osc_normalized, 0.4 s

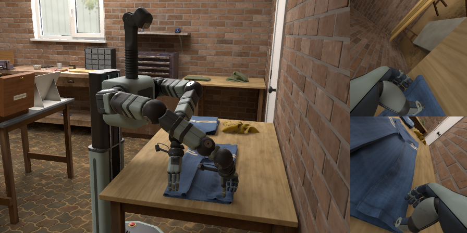R 609 -203 836, 1 0 -100, 9 100 0, 41, tips 13 13 104, 18 66 105, 3 67 105, -10 67 102. L 395 -251 835, 1 -2 -100, -37 93 -2, 41, tips 13 -13 105, 17 -66 106, 3 -67 105, -10 -67 103. Base. Camera 886 -1315 1438, -40 88 -26, 91 42 2

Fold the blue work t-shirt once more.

[-0.005, 0.000, -0.075, 0.001, 0.003, 0.007, -0.03, 0.000, 0.000, 0.000, 0.000, 0.000, 0.000, 0.000, 0.000, 0.000, 0.000, 0.000, 0.000, -0.001, -0.008, -0.071, -0.003, -0.001, -0.014, -0.03, 0.000, 0.000, 0.000, 0.000, 0.000, 0.000, 0.000, 0.000, 0.000, 0.000, 0.000, 0.000, 0.000, 0.000, 0.000]
